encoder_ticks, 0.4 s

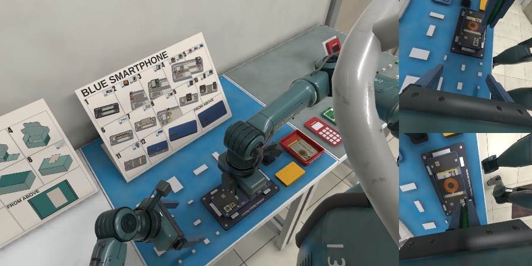R joints 64 40 -84 124 -112 92 6, 335 -120 889, 0 0 -100, -97 25 0, 12. L joints 46 31 -63 97 85 -69 -55, 403 9 867, -16 -62 -76, -97 26 0, 100. Torso joints 425. Base. Camera 151 191 1525, 46 -48 -75, -77 -64 -7
2780,2507,1096,3458,772,3097,2121,12,2566,2405,1335,3152,3018,1260,1426,100,425,0,0,2048

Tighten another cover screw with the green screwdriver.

2847,2508,1026,3455,802,3050,1511,0,2566,2405,1335,3153,3018,1260,1426,100,425,0,0,2048
